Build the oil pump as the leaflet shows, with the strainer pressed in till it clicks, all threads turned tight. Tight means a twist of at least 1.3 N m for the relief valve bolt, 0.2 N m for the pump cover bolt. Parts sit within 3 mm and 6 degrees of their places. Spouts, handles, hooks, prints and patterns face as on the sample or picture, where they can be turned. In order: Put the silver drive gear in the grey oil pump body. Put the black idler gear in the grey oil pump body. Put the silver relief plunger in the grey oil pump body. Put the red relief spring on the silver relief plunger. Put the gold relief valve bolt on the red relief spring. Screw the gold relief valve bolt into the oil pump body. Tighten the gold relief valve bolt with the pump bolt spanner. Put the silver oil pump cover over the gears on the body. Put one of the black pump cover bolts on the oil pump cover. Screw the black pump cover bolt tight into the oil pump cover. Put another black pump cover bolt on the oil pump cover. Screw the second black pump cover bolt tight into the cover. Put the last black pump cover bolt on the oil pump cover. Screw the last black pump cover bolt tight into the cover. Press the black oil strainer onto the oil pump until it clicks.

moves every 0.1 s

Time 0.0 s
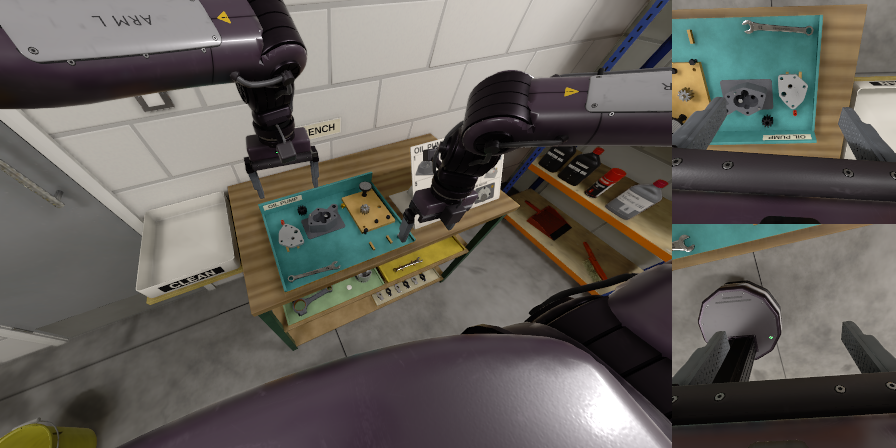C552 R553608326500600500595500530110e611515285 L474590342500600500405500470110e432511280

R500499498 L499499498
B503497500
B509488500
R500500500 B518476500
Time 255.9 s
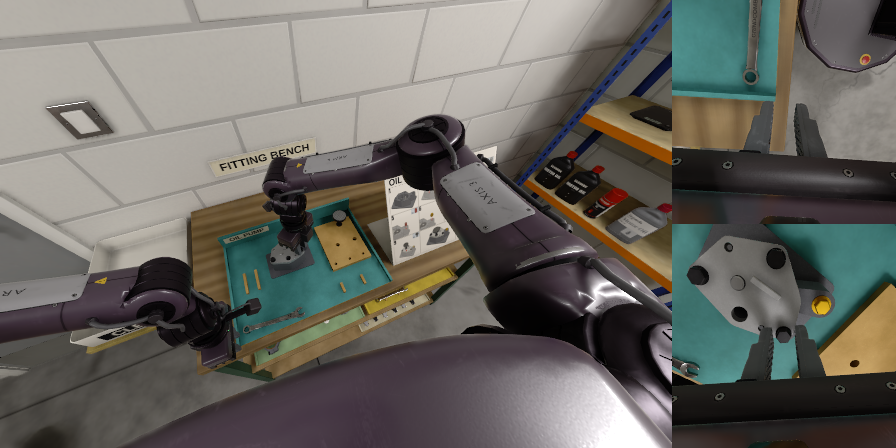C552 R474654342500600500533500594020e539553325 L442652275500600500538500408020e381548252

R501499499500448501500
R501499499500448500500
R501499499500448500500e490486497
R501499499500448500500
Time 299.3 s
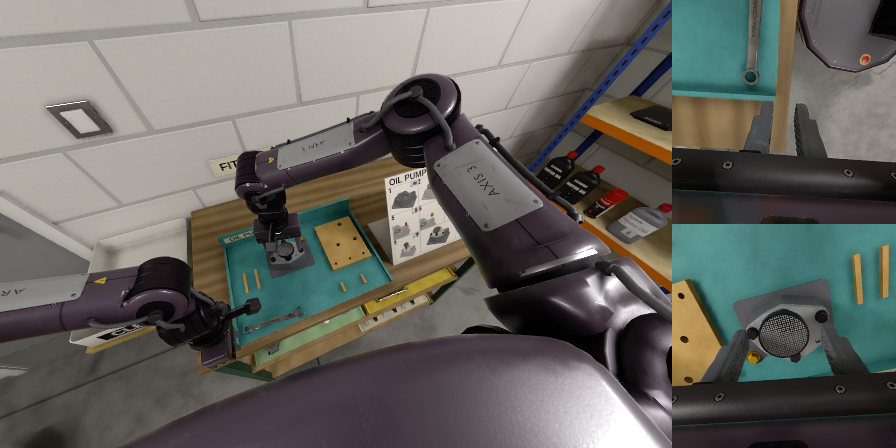C552 R464642334500600500402500478070e531539321 L442651275500600500538500408020e381548252

R526479495
R538483493
R545490491e540487504
R542494491
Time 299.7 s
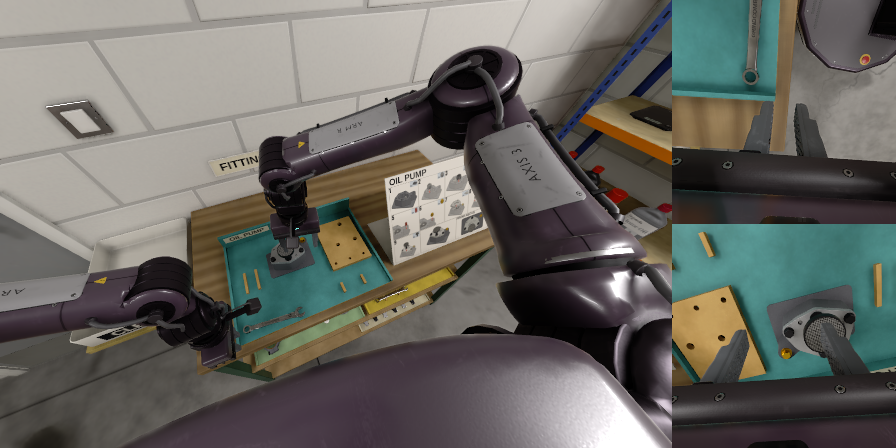C552 R477634332500600500402500478070e547532324 L442651275500600500538500408020e381548253

R534495493
R523496495
R514498496
R507499498
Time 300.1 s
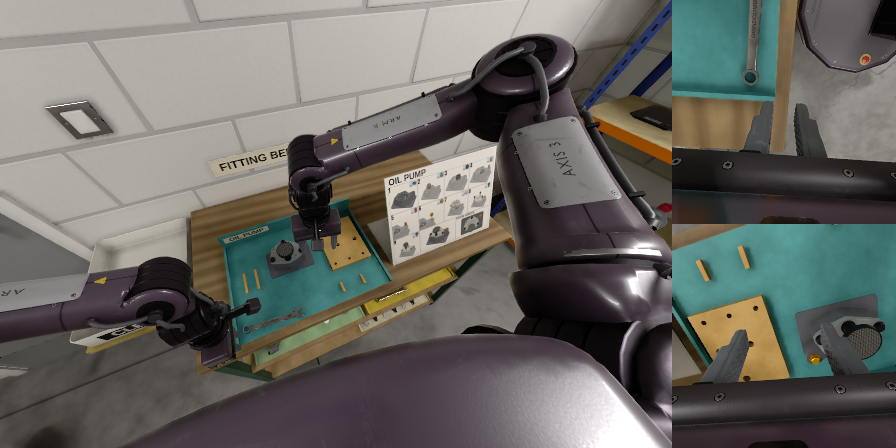C552 R490633330500600500402500478070e557530324 L442651275500600500538500408020e381548252

hold
hold
hold
hold
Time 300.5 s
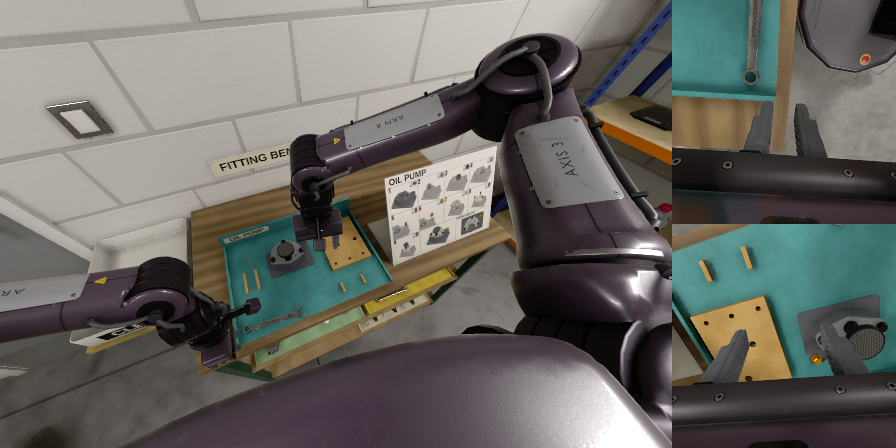C552 R491633330500600500402500478070e557530324 L442651275500600500538500408020e381548252

hold
hold
hold
hold
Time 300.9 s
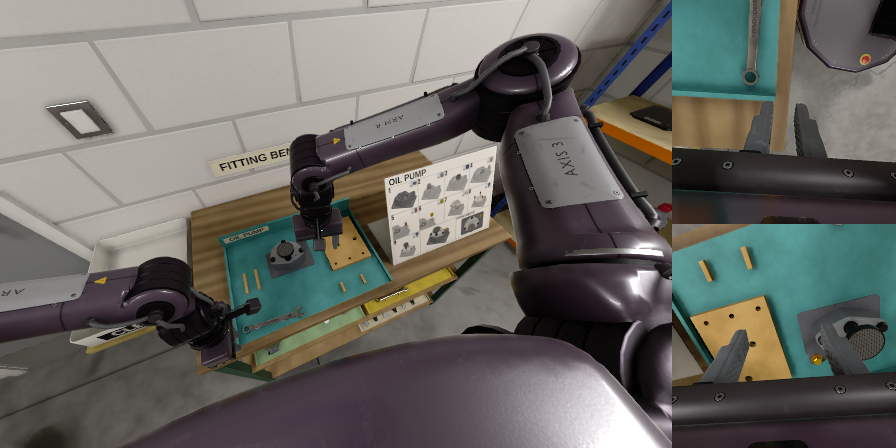C552 R491633330500600500402500478070e557530324 L442651275500600500538500408020e381548252

done
